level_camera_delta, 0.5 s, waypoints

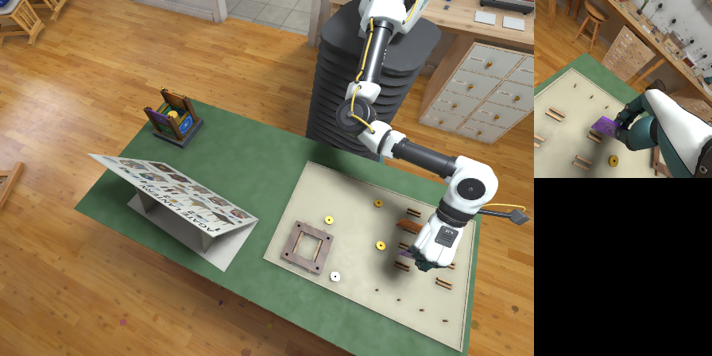R 363 679 133, 0 100 0, -42 0 -91, 0, tips 14 38 124, 24 53 126, 6 55 125, -10 41 58, -21 40 53. Base. Camera 823, -3 88 47, 100 4 0

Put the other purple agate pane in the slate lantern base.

R500470500500500500499t502513495i499493497m499495497r499503498l500501498 B500500500
